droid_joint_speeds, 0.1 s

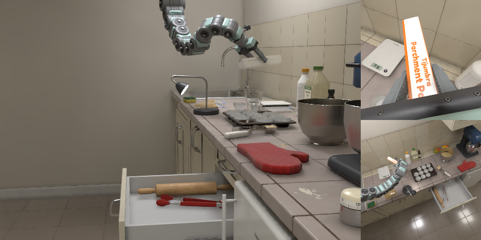R joints 100 16 -4 20 52 -39 97, 328 -583 1181, 76 -2 -65, 20 -94 26, 47. Torso joints 549. Base. Camera -1076 -2333 1236, 46 87 -16, 88 -47 -1

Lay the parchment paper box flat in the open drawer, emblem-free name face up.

[0.00, 0.00, 0.00, 0.00, 0.00, 0.00, 0.00, 0.60, 0.000, -0.165, -0.151, -0.05]
